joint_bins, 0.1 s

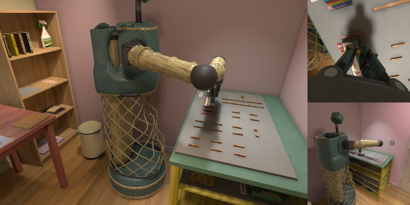R joints 87 38 86 120 -95 -86 28, 603 -43 107, 0 0 -100, 82 -58 0, 16. Torso joints 713. Base. Camera 469 -1342 632, -20 88 -43, 97 23 0

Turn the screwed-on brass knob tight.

127 128 131 128 128 125 167 16 124 128 128 128
